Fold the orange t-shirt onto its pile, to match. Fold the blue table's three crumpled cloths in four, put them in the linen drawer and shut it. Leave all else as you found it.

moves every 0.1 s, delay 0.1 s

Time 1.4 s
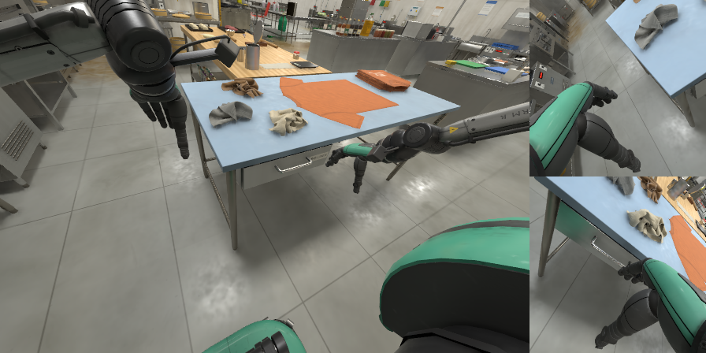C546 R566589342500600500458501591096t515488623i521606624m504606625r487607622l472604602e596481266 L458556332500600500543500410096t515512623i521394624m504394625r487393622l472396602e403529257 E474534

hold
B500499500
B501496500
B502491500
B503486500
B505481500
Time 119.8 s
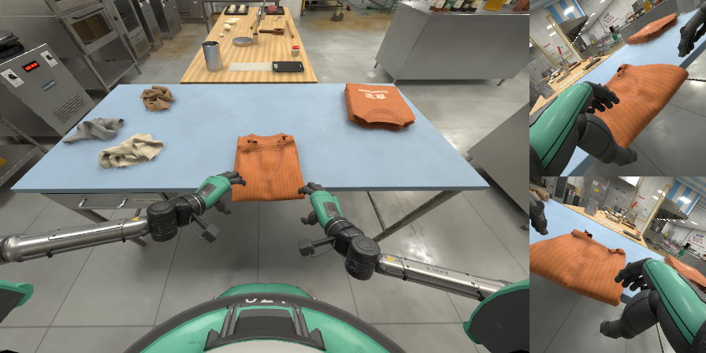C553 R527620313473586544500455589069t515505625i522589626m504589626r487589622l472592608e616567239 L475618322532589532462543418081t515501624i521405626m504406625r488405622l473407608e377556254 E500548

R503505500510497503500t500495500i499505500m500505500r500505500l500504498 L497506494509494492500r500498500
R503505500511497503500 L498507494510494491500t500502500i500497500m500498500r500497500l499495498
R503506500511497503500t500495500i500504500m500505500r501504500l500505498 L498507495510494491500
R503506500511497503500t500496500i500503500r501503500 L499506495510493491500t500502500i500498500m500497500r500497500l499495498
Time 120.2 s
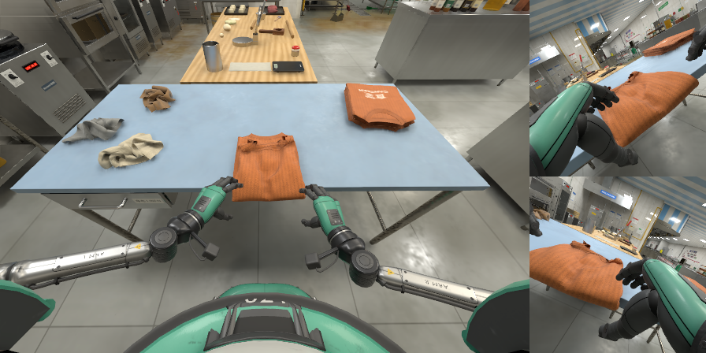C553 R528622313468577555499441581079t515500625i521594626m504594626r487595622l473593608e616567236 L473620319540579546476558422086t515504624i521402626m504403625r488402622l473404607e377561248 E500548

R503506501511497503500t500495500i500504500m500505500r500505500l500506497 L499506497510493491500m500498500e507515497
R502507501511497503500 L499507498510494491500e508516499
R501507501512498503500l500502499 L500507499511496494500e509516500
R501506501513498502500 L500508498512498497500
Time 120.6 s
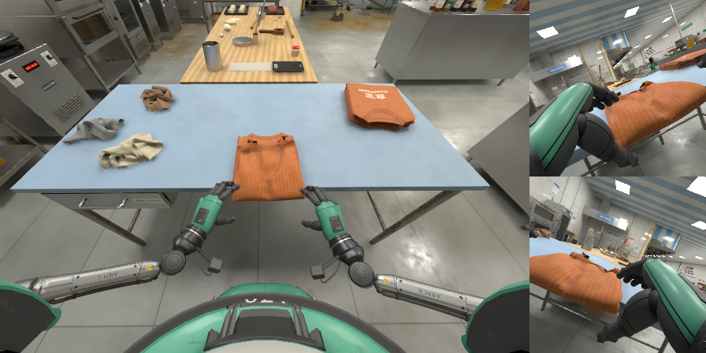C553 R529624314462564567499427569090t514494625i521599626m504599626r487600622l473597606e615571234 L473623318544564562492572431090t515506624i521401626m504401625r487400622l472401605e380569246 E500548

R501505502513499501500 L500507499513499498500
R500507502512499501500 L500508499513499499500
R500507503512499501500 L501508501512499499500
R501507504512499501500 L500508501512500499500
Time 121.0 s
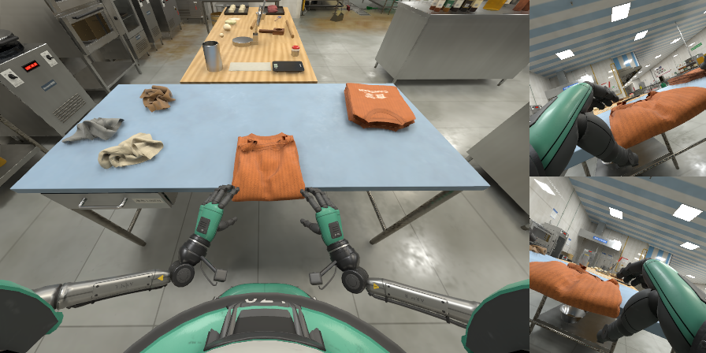C553 R529626315460552576499417556090t514494625i521599626m504600626r487600622l473598606e612575234 L473625318545552573494583445090t515506624i521401626m504401625r487400622l472401605e383574246 E500548

R501506505512499501500 L500508501512500499500
R500506505512499501500 L501508501511499498500
R500507504511499500500 L501508502510499498500
R501507504510499500500 L501507502511500499500
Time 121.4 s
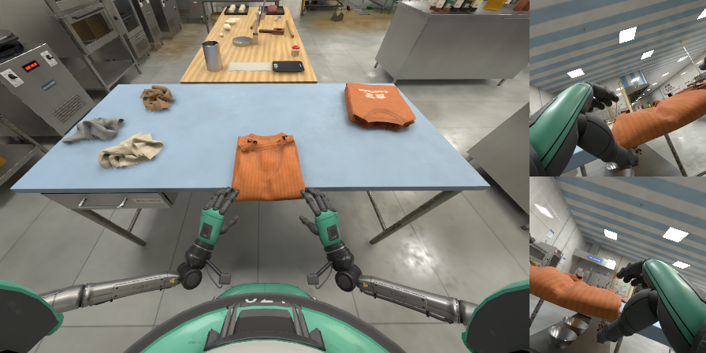C553 R529629317458535583499408538090t514494625i521599626m504600626r487600622l473598606e606582237 L474628319546536581497592461090t515506624i521401626m504401625r487400622l472401605e390581247 E500548

R501506505510499501500 L501506503511500499500
R500506505510499501500 L501507503509499499500
R500506505509499501500 L500507504508499499500
R500505505508499500500 L500506504508499499500
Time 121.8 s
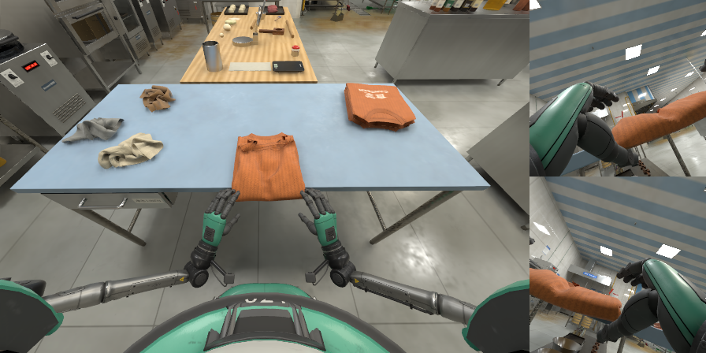C553 R529631320456522587499403525090t514494625i521599626m504600626r487600622l473598606e601586239 L474631321546523586498597475090t515506624i521401626m504401625r487400622l472401605e396586249 E500548

R500505505508499500500 L501505504508499499500
R501504505507499501500 L502505503507500500500
R501504504506500501500 L501505503506500500500
R500504503505500500500 L501504503506500499500
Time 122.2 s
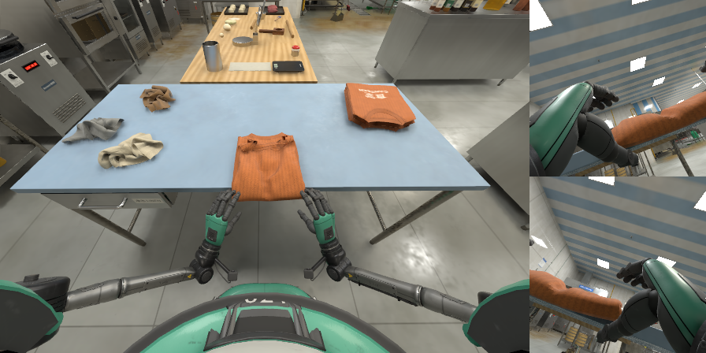C553 R530632321455514588500401515090t514494625i521599626m504600626r487600622l473598606e597589242 L474632322546514588499599484090t515506624i521401626m504401625r487400622l472401605e400589250 E500548

R499503502505499500500 L501503503505499499500
R500502502504499500500 L501503503504499500500
R500501501502500500500 L500502501502500500500
L500500500
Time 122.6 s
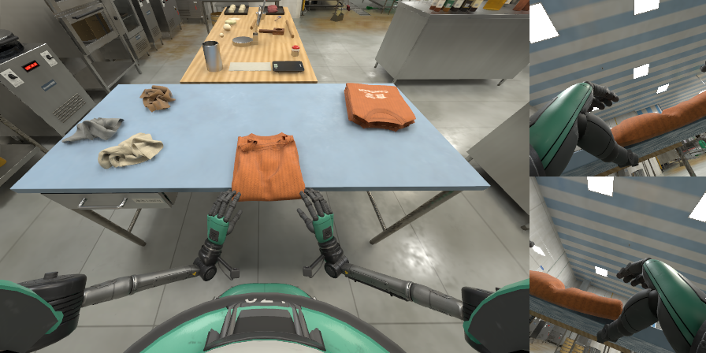C553 R529634322454508588500400508090t514494625i521599626m504600626r487600622l473598606e593591244 L475634323545508589500600491090t515506624i521401626m504401625r487400622l472401605e405592251 E500548

R500500500
hold
hold
R500500502 L501500502
R499500504 L502500504
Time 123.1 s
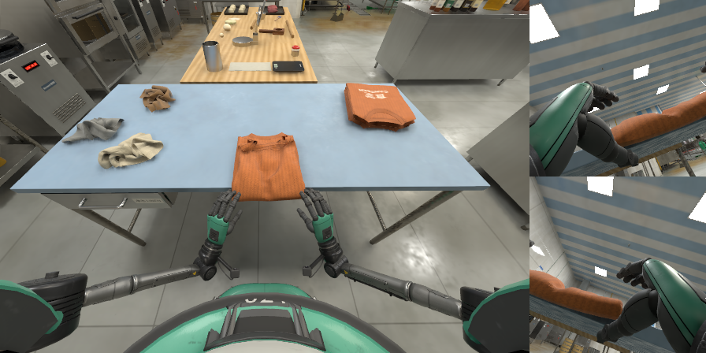C553 R530634323454508589500400509090t514494625i521599626m504600626r487600622l473598606e592592244 L475634323545508589500600491090t515506624i521401626m504401625r487400622l472401605e406592252 E500548

R498500507 L503500507
R496499509 L503500509
R495499511 L504500510
R496499512 L504500511
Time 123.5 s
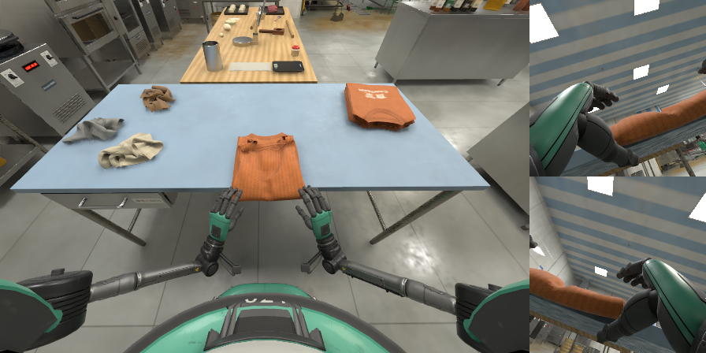C553 R528634326454508589500400509090t514494625i521599626m504600626r487600622l473598606e591592246 L476634327545508589500600491090t515506624i521401626m504401625r487400622l472401605e408593253 E500548

R496500513 L505500512
R495500513 L505500513
R495499512 L504501512
R497499510 L503501510
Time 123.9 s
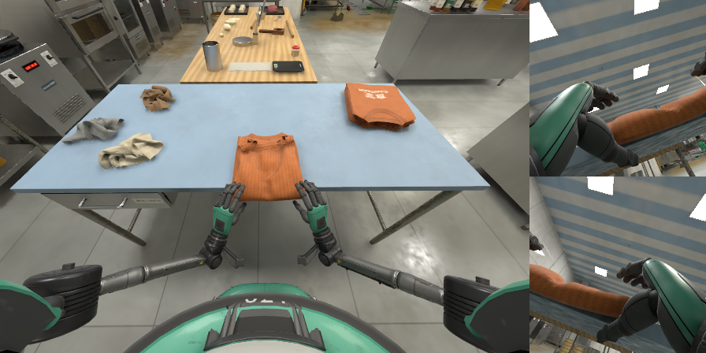C553 R526634332454508589500400509090t514494625i521599626m504600626r487600622l473598606e588593249 L478634332545508589500600491090t515506624i521401626m504401625r487400622l472401605e411593256 E500548

R498500507 L503500507
R498500505 L503499504
L501500502
hold
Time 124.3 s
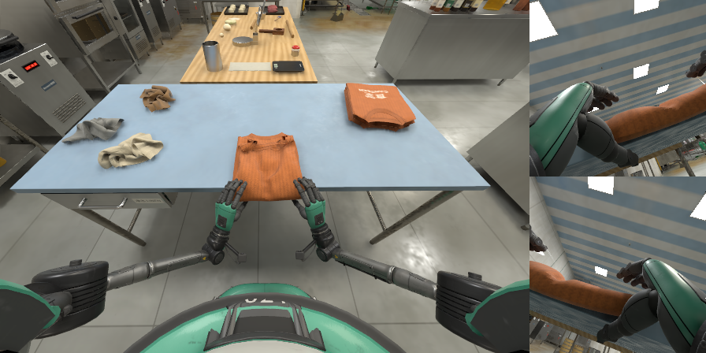C553 R525634334454508589500400508090t514494625i521599626m504600626r487600622l473598606e586594250 L479634334545508589500600491090t515506624i521401626m504401625r487400622l472401605e412594257 E500548

hold
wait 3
L500499499
hold
hold
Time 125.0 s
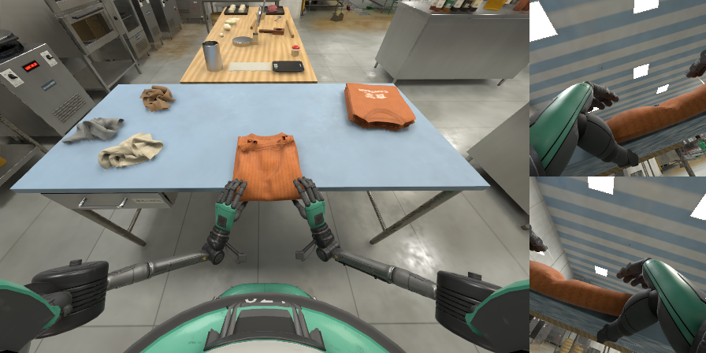C553 R526634334454508589500400509090t514494625i521599626m504600626r487600622l473598606e586594250 L479634334545508589500600491090t515506624i521401626m504401625r487400622l472401605e412594257 E500548

L499500500
hold
Rt501502500i500499500m500498500r500498500l500499500 Lt500498500i500502500m500502500r500501500l500502501
R500499500i500499500m500499500r500497500 Lt500496501i500501500m500501500r500503500
Rt500509502i500496501m500498500 Lt500490501i500503500m500503500
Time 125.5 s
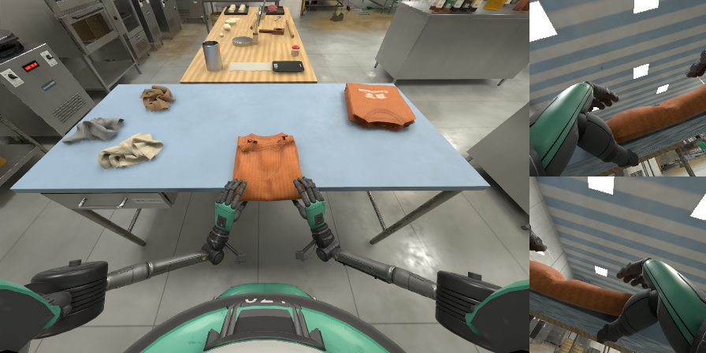C553 R526634334454508589500400509088t515495625i521598626m504599626r487599622l473596606e586594250 L479634334545508589500600491087t515504624i521402626m504402625r487400622l472402606e412594257 E500548

Rt500501500i500501500m501500500 Lt500498500i500499500m500501500
Rt500506501i500498500m500498500 Lt500495500i500502500m500502500
Rt500512501i500494501m500496500 Lt500505499i500500499m501500500
Rt500497499i500501499m500499500 Lm500499500
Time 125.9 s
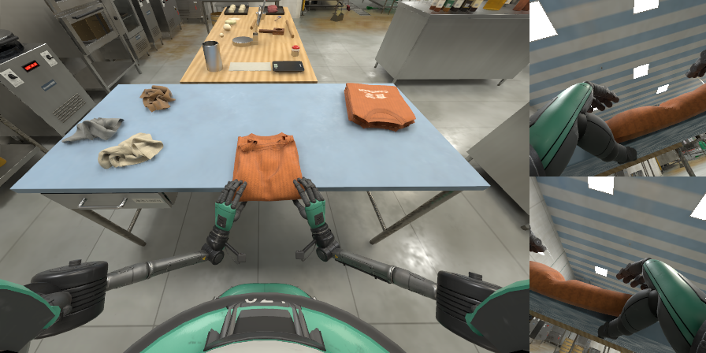C553 R526633334454508589500400509083t515500626i521597626m504598626r487597622l473594607e587594250 L479634334545508589500600491081t515499625i521403626m504403625r488403622l472403606e412594257 E500548

Rt500496499i500502500 Li500499500m500499500
Rt500501500i500499500m500498500r500497500l499502499 L500499500t500499500i500502500m500502500r500502500l501502501
Rt500498499i500498500m500498500 Lt500494501i500504501m500502500r500503500
R500499500t500502500i500499500m500499500r500498500 L500499500t500498500i500502500m500502500r500501500
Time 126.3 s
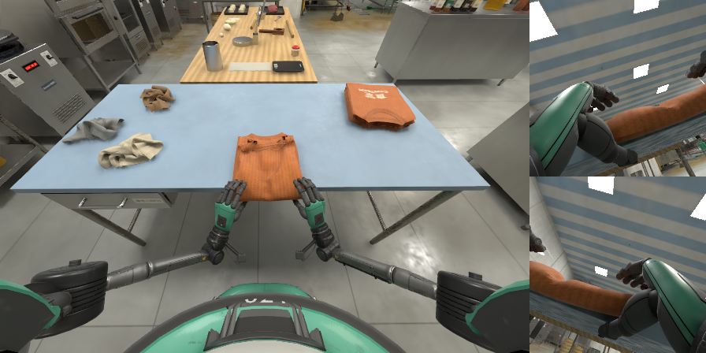C553 R526633334454508589500400509080t515501625i521596626m504596626r487596622l473594607e587594250 L479634334545508589500600491084t515503624i521404625m504403625r488403622l472403606e412593257 E500548

Rt500495499i500503499m500499500l499503499 Lm500501500r500501500
Rt500499500i500501500
Rt500508500i500497500m500497499
Rt500498500i500501500m500500499
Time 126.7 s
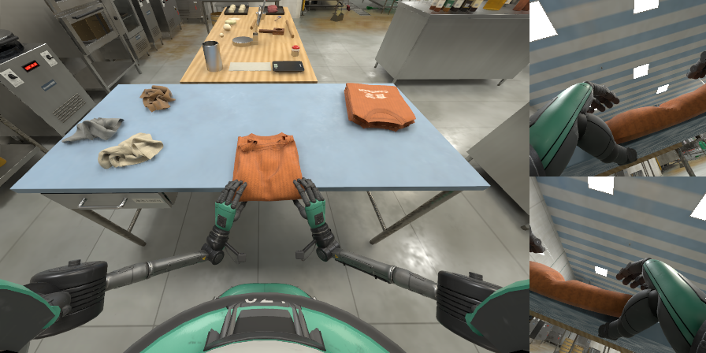C553 R526633334454508589500400509079t515501625i521595626m504594625r487595622l472595607e587593250 L479634334545508589500600491080t515500624i521406625m504405625r488405622l473405607e412593257 E500548

Rt500503500i500498500m500499500
Rt500498499i500500499r500498500l500498501 Lt500497500i500503500m500503500r500502500l500502501
Ri500498499m500499500r500497500 Lt500495500i500502500m500501500r500503500
R500499500t500497499i500501499m500499500r500498500 L500499499t501490501i500505501m500503500
Rt500504500i500498500m500498500 Lt501500500i500501500
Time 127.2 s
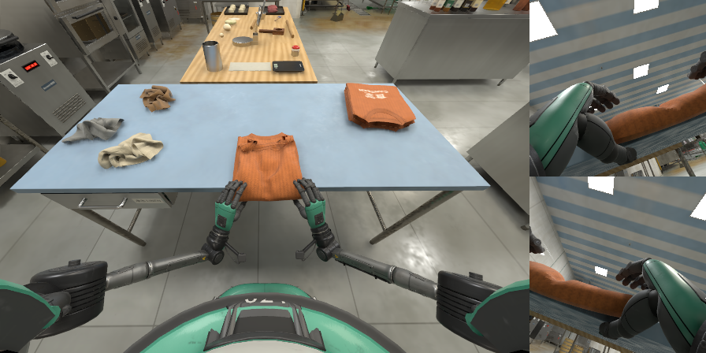C553 R526633334454508589500400509075t515503625i521593625m504592625r487593622l472594607e587593250 L479634334545508589500600491076t515498624i521408625m504407625r488407622l473406607e412593257 E500548

Rt500499500m500499500 L500499500t500503500m500501500
Rt500499500
Rt500501500i500498500m500499500r500497500l500497501 Lt500499500r500503500l500502501
R500499499t500508500i500496500m500498500 Lt500492500i500503500m500502500
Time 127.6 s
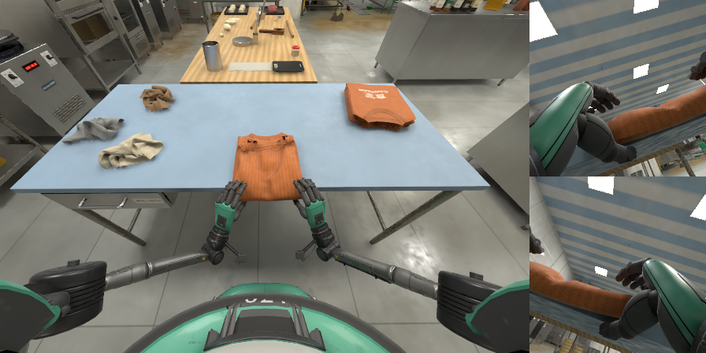C553 R526633334454508589500400509074t515502624i521591625m504591625r487592622l472594608e587593250 L479633334545508589500600491074t515498624i521409625m504408625r488408622l473407608e411593257 E500548

Rt500502500i500499500m500499500 Lt500498500i500502500r500501500
Rt500507500i500495500m500497500 Lt500496500i500503500m500502500r500501500
Rt500498500i501500500m500499500 Lt500502500i500501500
Rt500501500i500499500r500497500l500498501 L500499500t500501500r500503500l500503501
Rt500499500i500499500m500498500 Lt500495500i500503500m500502500
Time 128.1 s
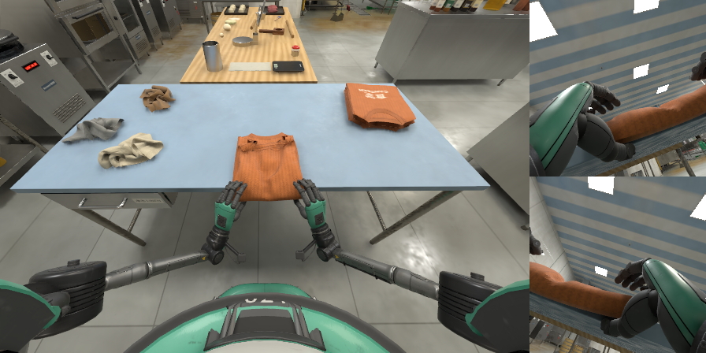C553 R526633334454508589500400509065t515508625i521587625m504588625r487589622l472591609e587593250 L479633334545508589500600491067t515493625i521412625m504411625r488411622l473409608e411593257 E500548

R499499500 L500499500t500499500i500502500r500501500l500501500
Ri500499500 Lt500497500i500502500r500505500l500502500
R500499500r500497500l500497500 Lt500492500i500505500m500503500r500506500l500506500
Rt500505500i500497500m500499500 L500499499t500499500i500502500m500504500r500502500l500502500
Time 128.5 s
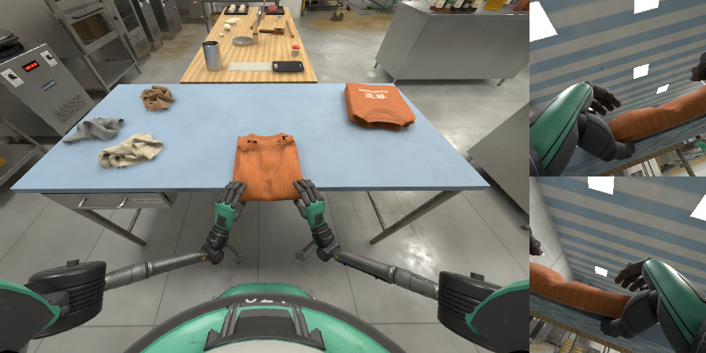C553 R525633334454508589500400509064t515508625i521586625m504586625r488586622l472587610e587593250 L479633334545508589500600491060t515489625i521416625m504413625r488417622l473414609e411593257 E500548

Rt500501500m500498500r500498500l500501500 Lt500494500i500504500m500503500r500503500l500504500
Rt500504500i500497500l500500499 Lt500503500i500499500m500502500r500499500l500498500
Rt501511499i500494500m500496500l500499500 Li500499500
Rt500499500i500501500m500499500l500500499 Ll500498500
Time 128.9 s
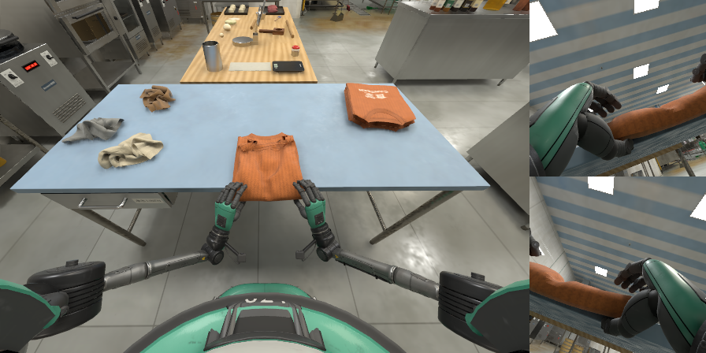C553 R525633334454508589500400509054t515514624i521582625m504584625r488584622l472586609e587593250 L479633334545508589500600491057t515488625i521417625m504416625r488417622l472414609e411593257 E500548

Rt500499500i500499500r500497500l500497500 Lt500499500i500501500r500503500l500504500
R500499500m500498500l500497500 L500499500t500493500i500504500m500501500r500505500l500506500
Lt500498500i500502500m500502500r500501500l500501500
Lt500496500i500503500m500503500r500504500l500503500
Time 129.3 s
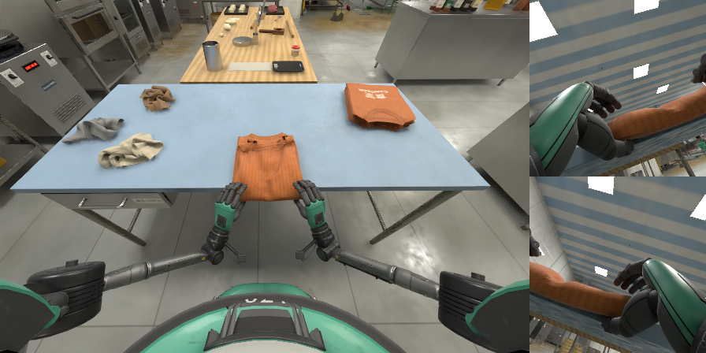C553 R525633334454508589500400509054t515513624i521581625m504582625r488581622l472583609e587593250 L479633334545508589500600491052t515485625i521419625m504417625r488420622l472418609e411593257 E500548

Rt500502500i500497500m500498500r500497500l500497500 Lt500499500i500503500r500501500l500501500
Ri500499500m500499500r500494500l500495500 L500499500i500501500m500501500r500504500l500504500
R500499500t500509499i500496500m500498500l500495500 Lt500493499i500504500m500502500r500503500l500503500
Rt500502500i500499500m500499500r500499500l500499500 Lt500499500i500501500m500501500r500501500l500501500
Rt500507500i500495500m500497500r500497500l500497500 Lt499502500m500502500r500498500l500498500
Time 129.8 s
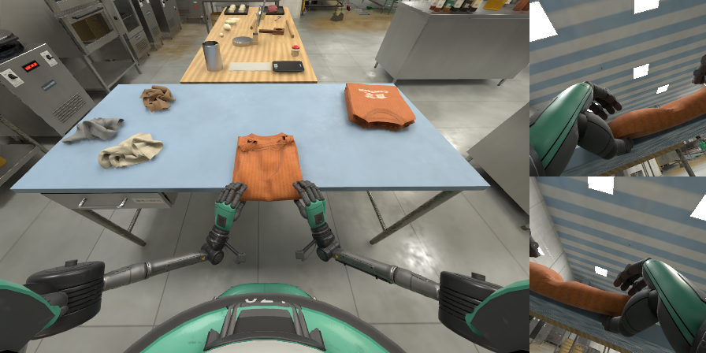C553 R525632334454508589500400509049t515516624i521579625m504580625r488576622l472579609e587593250 L479633334545508589500600491048t516483625i521422625m504419625r488424622l472422609e411593257 E500548

Rt500500501i500498500r500500499l501500500 Lt499501500i500501500m500503500r500500499l500500499
Rt500503500i500498500m500499500r500497500l500497500 L500499500t500497500m500501500r500504500l500504500
Rt500509498i500495499m500497499r500496500l500496500 Lt500491499i500504500m500501500
Rt500512497i500494499m500496499 Lt500499500i500501500r500501500l500501500
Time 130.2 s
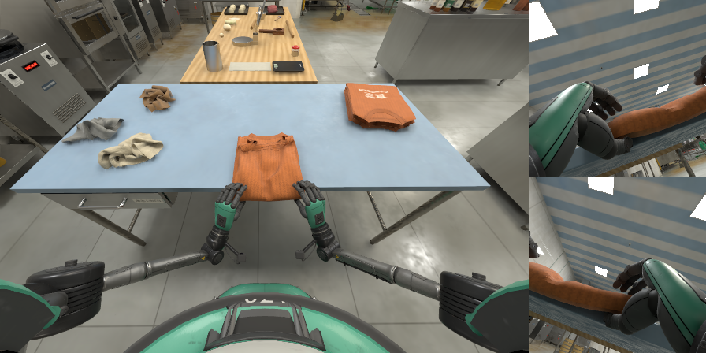C553 R525632334454508589500400509041t515520625i521575625m504577625r488574621l472576609e587593250 L479632334545508589500600491044t515481625i521424625m504422625r488425622l472423609e411593257 E500548

R500499499i500494499r500497500l500497500 Lt500499500i500502500m500503500r500501500l500501500
Rt500506499i500496500m500497500r500497500l500497500 L500499500t500499500m500501500r500503500l500503500
R500499500t500502500l500497500 Lt500494499i500504499m500501499
Rt500499501r500497500l500497500 Lt500501500i500501500m499500500r499500500l501500500
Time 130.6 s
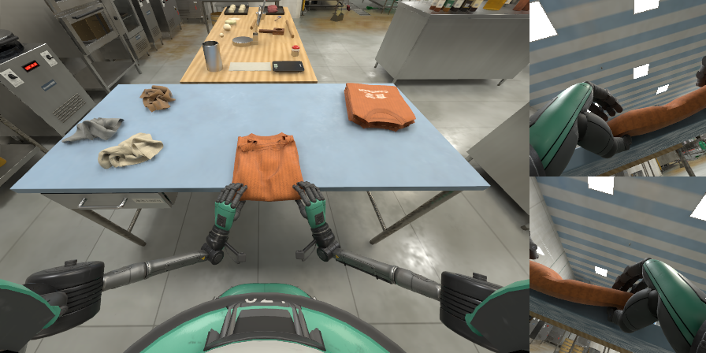C553 R525632334454508589500400509024t515532622i521568624m504573624r488570622l472572609e588593250 L479632334545508589500600491038t515478624i521426625m504424625r488428622l472426609e410593257 E500548

Rt500499501i500499500m500498500r500497500l500497500 Lt500497500i500502500m500502500r500502500l500502500
L500499500t500501500r500501500l500501500
R500499500r500498500 Li500502500m500505500r500501500
Rt500499501l500499500 Lt500498500m500501500r500502500l500502500
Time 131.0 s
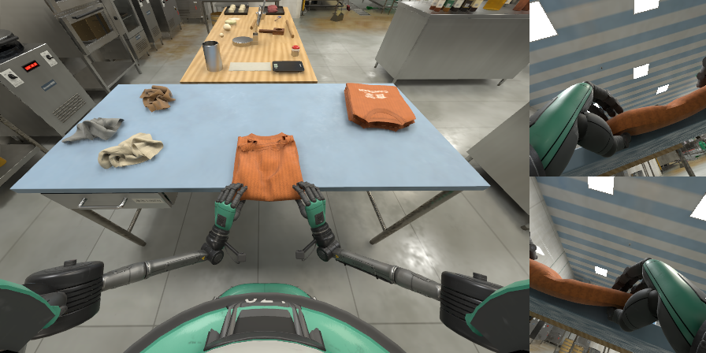C553 R525632334454508589500400509023t515531623i521567624m504571624r488566622l472568609e588593250 L479632334545508589500600491034t515477624i521429625m504426625r488430622l472428609e410593257 E500548

Rt500498501i500501501l500499500 Lt501490498i500504499m500501499
Rt500498501m500499501r500499500l500498500 Lt501484496i500508498m500502499r500502500l500502500
Rt500501500i500499500r500498500 Lt501484496i500508498m500504499r500502500l500502500
Rt500504499i500497499m500497500l500498500 L500499499t501488497i500507499m500504500l500502500
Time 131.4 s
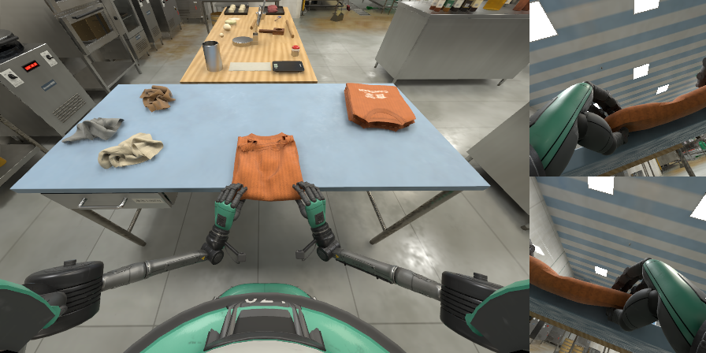C553 R525632334454508589500400509025t515529624i521567625m504570625r488565622l472567609e588593250 L479632334545508589500600491017t516464621i521435624m504429624r488432622l472430609e410593257 E500548

R500499499t500506498i500496499r500498500 Lt500491498i500506499m500504500r500502500l500502500
Rt501511497i500494499m500496499 L500499500t500492498i500506499m500504500r500503500l500503500
R500499500t501514496i500492498m500496499 L500499500i500506499m500504499r500504500l500504500
Rt501512496m500496499r500499500l501499500 Lt500494498i500507498r500504500
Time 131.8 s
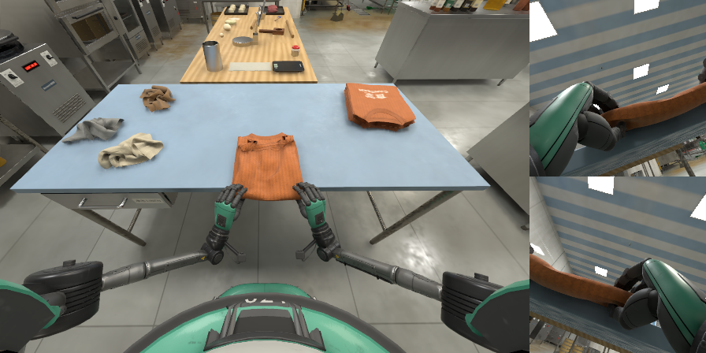C553 R525632334454508589500400509009t516539621i521561624m504566624r488563622l472565609e588593250 L479632334545508589500600491008t517458621i521437624m504434624r488435622l472434609e410593257 E500548

Rt501509497i500494498m500496499r500498500l501498500 L500499500t500493497i500508498m500503499r500503500l500503500
R500499500t501508497r500497500l500497500
Ri500494499 L500499500m500502500r500502500
R500499499t501508497i500493499m500498500r500498500 Lt500493498
R500499499t501509497l500499500 L500499500i499508498m500502500l500501500
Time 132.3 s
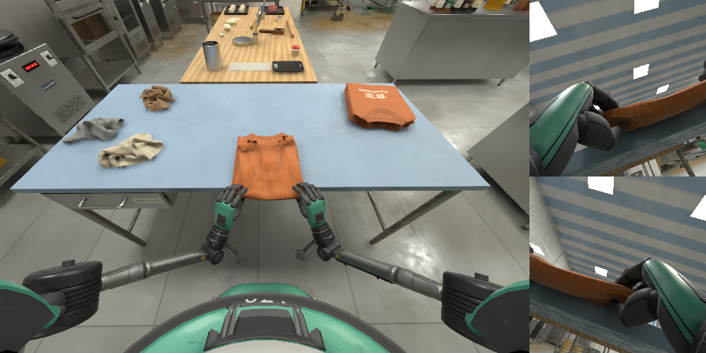C553 R525631334454508589500400509006t516541621i521560624m504563624r488561622l472562609e588593250 L479631334545508589500600491006t517458621i521439624m504436624r487438622l472437609e410593257 E500548

Ri499493498m500497500r500498500l500499500 Lt500492498r500502499
R500499500t501510496i499492497m500497499r500498500l500498500 L500499500m500503500l500502500
Rt501511496m500497499r500497500 L500499499t501491497i500509498r500502500
R500499500m500497499 Lt501490496i500510497m500503499r500502500l501502500
L500499500m500503499r500503500
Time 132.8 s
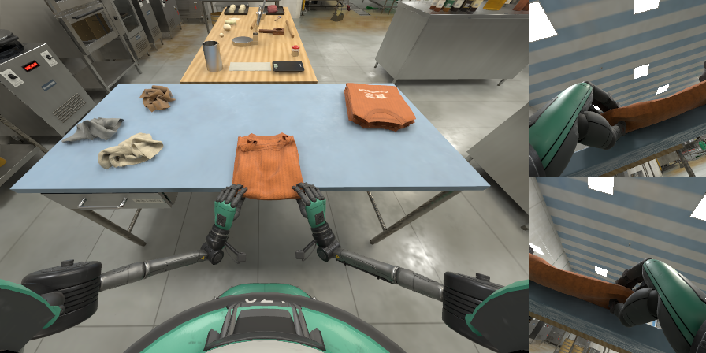C553 R525631334454508589500400509005t516541622i521560624m504561624r488559622l472560609e588593250 L479631334545508589500600491005t517458621i521439625m504438624r487440622l472439609e410592257 E500548

Rl500499500 L500499500i500510497l500502500
Ri500491498 Lm500503499l500501500
Rm500497499
Lt500489496m500503499
Rt501512496r500498499
Ri499491497m500497499l500499500 Li499510497
Rm500496499 Lr500502499l500501500
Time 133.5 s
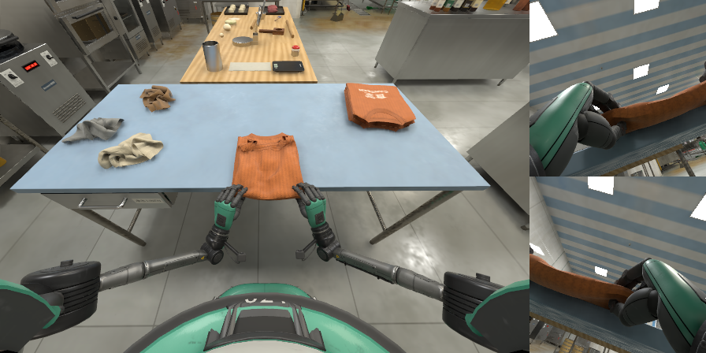C553 R525631334454508589500400509004t516541622i521560625m504561624r487558622l472559609e588593250 L479631334545508589500600491004t517458622i522439625m504438624r487441622l473440609e409592257 E500548

Rt501513495i499490497r500498500 Li499511497m500504499
Rl501499500
Lt500488495i499511496r500502500
Rm500496499r500498499 Li499511496l500501500
Rt501514495
Ri500489496l500499500
Rt501516493i500488495m500495498r500498500 Lt501486494i500512495m501504498
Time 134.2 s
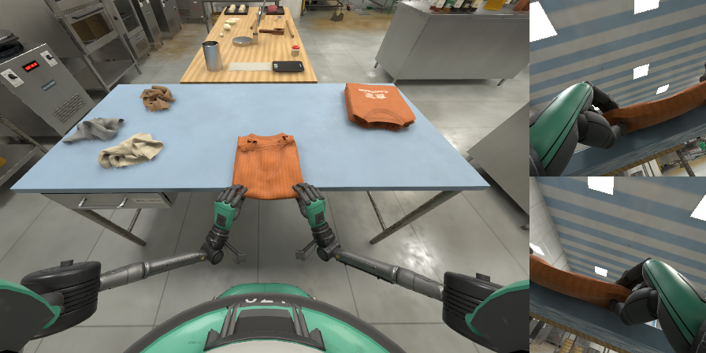C553 R525631334454508589500400509004t516541623i521560625m504560625r487557622l473557609e588593250 L479631334545508589500600491004t516458622i520440626m504439625r487442622l472442609e409592257 E500548

R500499500t501517493i500487496 L500499500t501485494i500513495
R500498500499500500500 L500498500499500500500
R500498501 L500498501
R500497501498500500500i499487495m500494498r501497499l500499500 L500497501498500500500i499513496
R500496501497500500500 L500496501497500500500
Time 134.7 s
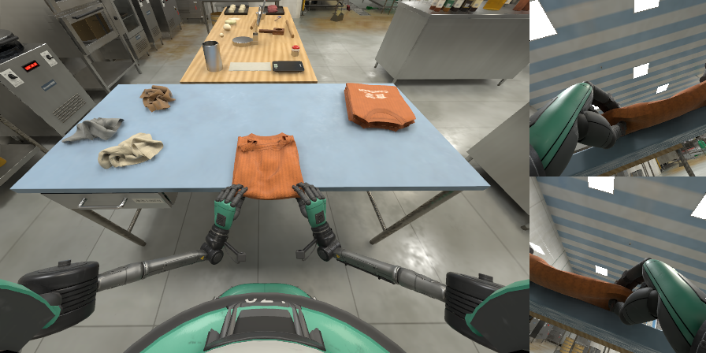C553 R525631334454509589500400510004t516541623i521560626m504560625r487556622l473557609e590592249 L479630334545509589500600490004t517457622i521440625m505439624r487442622l472442609e408592256 E500548

R500495501497500500500t501518493 L500495502497500500500
R500494502497500500500i500487495 L500495502497500500500m500505498r501502499
R500494503496500500500 L500493502497500500500
R500493503496500500500i500486495 L499492503496500500500
